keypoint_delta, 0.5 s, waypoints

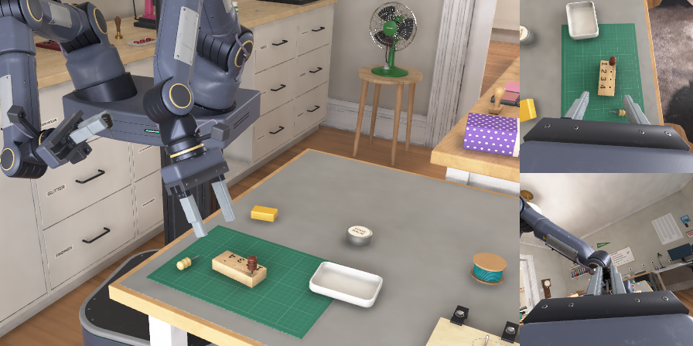R -269 359 1006, 80 -50 -34, -24 24 -94, 15. L -67 512 926, 37 88 -30, -62 0 -78, 64. Camera 1376, 1 41 91, 100 -2 0

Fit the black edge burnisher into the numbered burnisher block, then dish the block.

R500500500497503486504496514 L502512498501500499499501500
